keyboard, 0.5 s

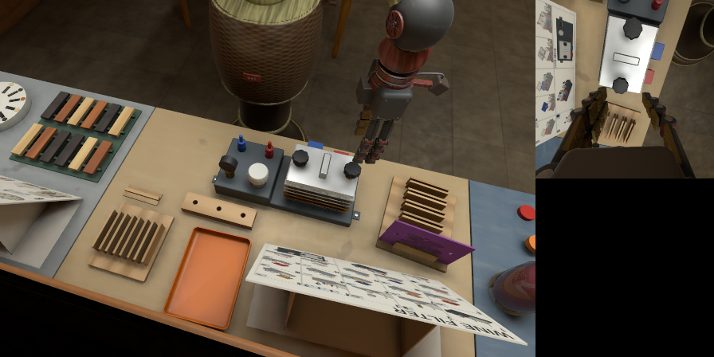R 209 547 405, 0 100 -1, 1 1 100, 60. Base. Camera 785, 1 87 50, 100 -2 0

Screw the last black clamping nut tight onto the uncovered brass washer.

> d3 r38 w11
